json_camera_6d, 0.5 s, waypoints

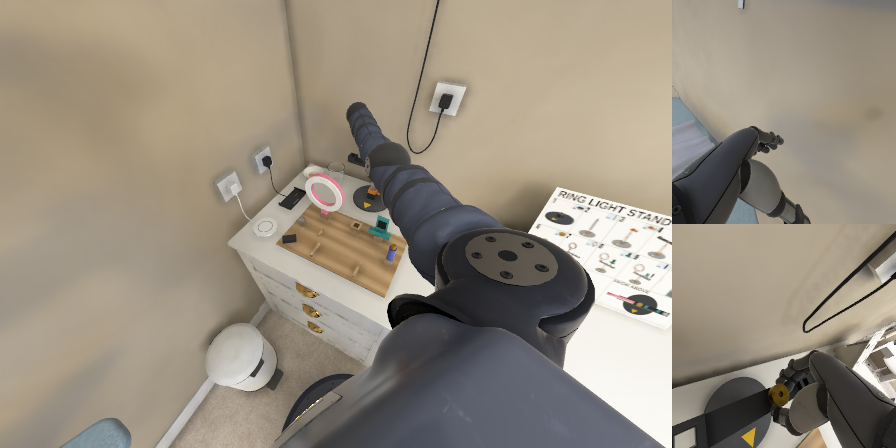R 164 -239 872, -2 64 76, 98 -13 14, 24, tips 14 28 124, 24 68 125, 7 66 125, -10 42 56, -22 42 51. L -625 279 124, -35 -14 93, 89 -34 29, 96, tips 15 12 123, 21 -106 124, 4 -106 125, -13 -107 122, -28 -104 102. Base. Head -42 49. Camera 704, 0 -65 -76
{"right": {"position": [0.164, -0.239, 0.872], "rotation": [-0.184, -0.754, 0.630, 0.983, -0.127, 0.136], "gripper": 0.024, "thumb": [0.014, 0.028, 0.124], "index": [0.024, 0.068, 0.125], "middle": [0.007, 0.066, 0.125], "ring": [-0.010, 0.042, 0.056], "little": [-0.022, 0.042, 0.051]}, "left": {"position": [-0.625, 0.279, 0.124], "rotation": [-0.276, -0.930, -0.242, 0.893, -0.341, 0.293], "gripper": 0.096, "thumb": [0.015, 0.012, 0.123], "index": [0.021, -0.106, 0.124], "middle": [0.004, -0.106, 0.125], "ring": [-0.013, -0.107, 0.122], "little": [-0.028, -0.104, 0.102]}, "base": [0.000, 0.000, 0.000], "head": [-0.732, 0.863]}

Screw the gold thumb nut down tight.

{"right": {"position": [0.164, -0.240, 0.872], "rotation": [-0.328, -0.725, 0.606, 0.945, -0.236, 0.228], "gripper": 0.026, "thumb": [0.014, 0.026, 0.124], "index": [0.024, 0.069, 0.125], "middle": [0.007, 0.068, 0.124], "ring": [-0.011, 0.043, 0.056], "little": [-0.022, 0.042, 0.051]}, "left": {"position": [-0.625, 0.278, 0.124], "rotation": [-0.276, -0.930, -0.242, 0.893, -0.341, 0.293], "gripper": 0.096, "thumb": [0.015, 0.012, 0.123], "index": [0.021, -0.106, 0.124], "middle": [0.004, -0.106, 0.125], "ring": [-0.013, -0.107, 0.122], "little": [-0.028, -0.104, 0.102]}, "base": [0.000, 0.000, 0.000], "head": [-0.731, 0.863]}
